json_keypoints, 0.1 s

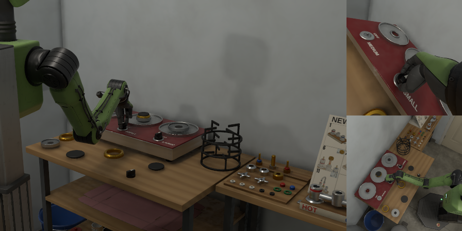R 642 -119 901, 0 0 -100, 99 11 0, 31, tips 14 24 124, 24 69 125, 6 70 126, -10 41 61. Base. Camera -1132 -932 1559, 91 29 -30, 31 -95 2
{"arm": {"points": [642.8, -118.8, 1021.3, 617.1, -121.6, 901.3, 667.8, -116.2, 901.2], "thumb": [14.1, 23.6, 124.4], "index": [23.8, 69.1, 125.0], "middle": [6.0, 70.2, 125.8], "ring": [-10.1, 41.2, 61.3]}, "base": [0.0, 0.0, 0.000]}

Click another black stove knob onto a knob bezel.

{"arm": {"points": [642.6, -119.0, 1022.9, 617.7, -121.6, 903.0, 667.2, -116.3, 902.9], "thumb": [14.8, 23.9, 124.3], "index": [23.7, 69.6, 124.9], "middle": [6.0, 70.1, 126.8], "ring": [-10.1, 41.4, 61.3]}}
